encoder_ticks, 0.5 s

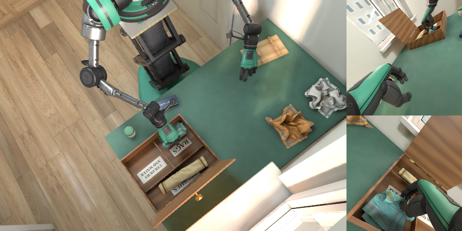R joints 30 41 -34 89 32 -59 27, 566 -263 865, 1 0 -100, 100 4 1, 1, tips 17 42 122, 23 58 124, 6 57 124, -10 43 56, -22 42 51. L joints 19 40 -21 97 68 -51 -32, 527 191 903, 19 -18 -97, -69 68 -26, 30, tips 15 -24 124, 23 -69 125, 6 -69 125, -10 -40 66, -22 -40 59. Torso joints 333. Base. Camera 953 -352 2203, -34 11 -93, 58 80 -12
2394,2513,1658,3064,2411,1379,2351,1,17,42,122,23,58,124,6,57,124,-10,43,56,-22,42,51,2263,2505,1813,3148,2819,1470,1684,30,15,-24,124,23,-69,125,6,-69,125,-10,-40,66,-22,-40,59,333,0,0,2048

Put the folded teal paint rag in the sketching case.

2428,2463,1640,2957,2404,1428,2315,0,17,51,118,22,52,122,6,53,122,-10,43,56,-22,42,51,2263,2505,1813,3147,2819,1470,1684,30,15,-25,124,23,-69,125,6,-69,125,-10,-40,66,-21,-40,59,333,0,0,2048
